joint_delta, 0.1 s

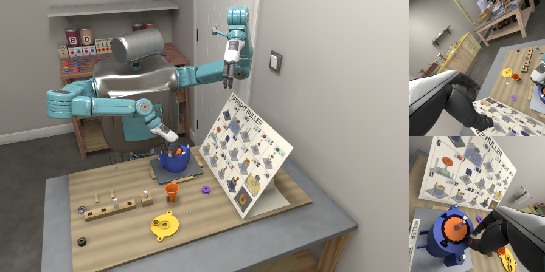R joints 122 19 -104 116 70 -54 62, 453 45 130, 0 -1 -100, 70 72 -1, 3, tips 16 34 124, 16 58 126, 6 45 62. L joints 126 41 -50 77 89 -110 11, 521 262 449, 0 0 -100, -86 50 0, 68, tips 15 -5 124, 23 -88 126, 7 -88 125. Torso joints 203. Base. Camera 1429 -210 881, -77 32 -55, 38 93 1

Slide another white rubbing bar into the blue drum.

R497500499500496501502497t501510497i502489496m500500500 L500500500500500500500501t500500500i500500500m500501500 B500500500
